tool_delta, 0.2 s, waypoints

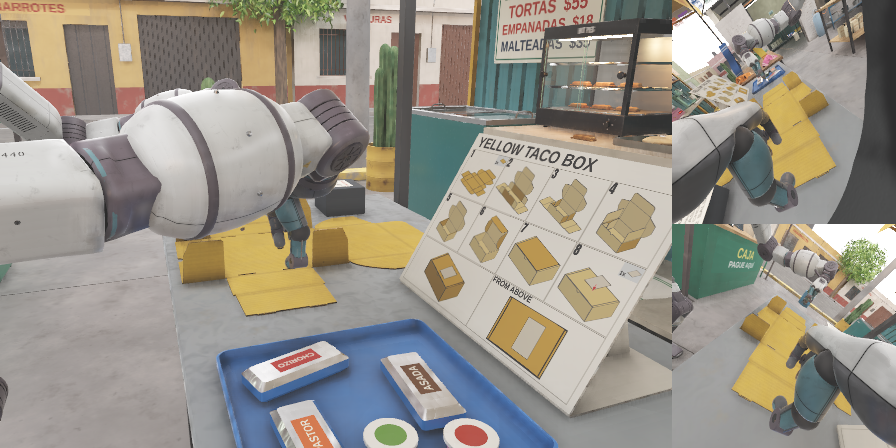R -78 282 782, -3 99 12, -34 -12 93, 34, tips 24 21 139, 23 96 141, 9 54 93. L -266 282 1317, 4 99 -12, -33 12 94, 34, tips 23 -20 139, 23 -96 140, 9 -54 93. Base. Camera 374, 0 28 96, 100 0 0

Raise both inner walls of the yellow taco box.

R499500501500500500499t500500500i500500500m500500499 L499500501500500500499t499500500i500500500m500500499 B500500500
